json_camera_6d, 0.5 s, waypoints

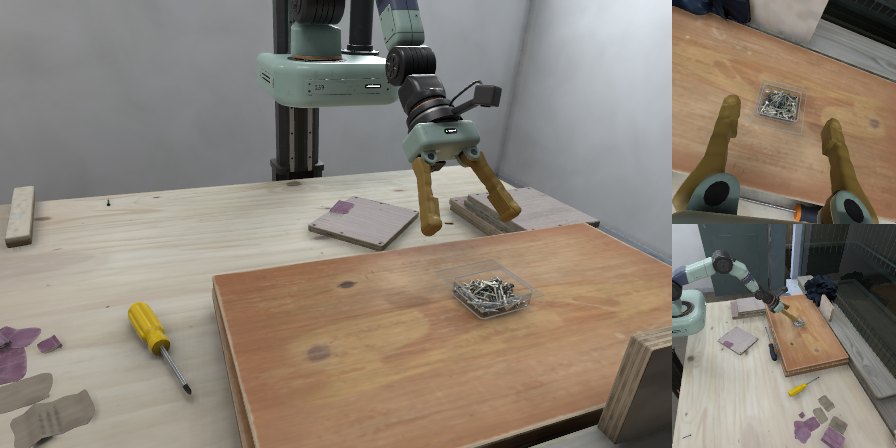R 161 -9 547, 27 91 -32, -92 14 -38, 100. Camera 359, 3 -91 -42
{"arm": {"position": [0.161, -0.009, 0.547], "rotation": [0.295, -0.394, -0.870, -0.916, 0.143, -0.375], "gripper": 0.100}}

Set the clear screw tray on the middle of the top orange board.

{"arm": {"position": [0.148, -0.047, 0.564], "rotation": [0.296, -0.391, -0.872, -0.916, 0.143, -0.375], "gripper": 0.100}}
